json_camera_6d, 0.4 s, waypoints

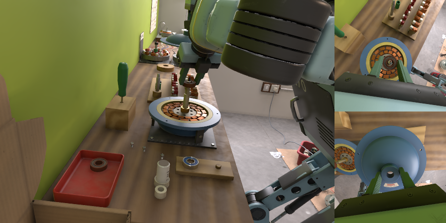R 88 -302 951, -9 91 41, -11 -42 90, 49. L 66 -92 746, -21 56 80, 96 -3 27, 38. Base. Camera 387, 9 -90 -42
{"right": {"position": [0.088, -0.302, 0.951], "rotation": [-0.990, -0.036, -0.136, -0.108, -0.419, 0.901], "gripper": 0.049}, "left": {"position": [0.066, -0.092, 0.746], "rotation": [-0.174, -0.825, 0.537, 0.962, -0.028, 0.270], "gripper": 0.038}, "base": [0.000, 0.000, 0.000]}

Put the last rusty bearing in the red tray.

{"right": {"position": [0.089, -0.304, 0.949], "rotation": [-0.990, -0.038, -0.133, -0.106, -0.416, 0.903], "gripper": 0.039}, "left": {"position": [0.049, -0.109, 0.705], "rotation": [-0.165, -0.825, 0.541, 0.965, -0.021, 0.262], "gripper": 0.001}, "base": [-0.001, 0.000, 0.000]}
